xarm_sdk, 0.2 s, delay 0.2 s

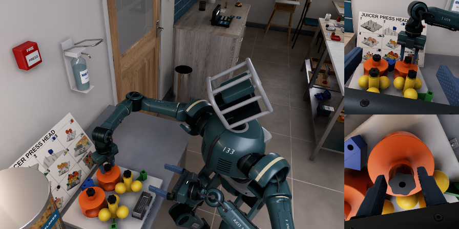R 499 -289 136, -2 -2 -100, -96 -26 2, 46. L 400 -3 301, 48 -87 -7, -87 -48 -7, 110. Base. Camera 741 500 1078, -47 -63 -62, -82 57 4
right.set_servo_cartesian([499.0, -288.7, 135.9, 178.8, -0.8, -74.6])
right.set_gripper_position(356)
left.set_servo_cartesian([400.0, -2.8, 301.5, -133.5, -84.2, -107.7])
left.set_gripper_position(850)
base.move(0.0, 0.0, 0.0)

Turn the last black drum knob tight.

right.set_servo_cartesian([498.8, -289.0, 135.7, 178.6, 0.8, -19.0])
right.set_gripper_position(360)
left.set_servo_cartesian([399.9, -2.9, 301.4, -133.5, -84.2, -107.6])
base.move(0.0, 0.3, 0.0)
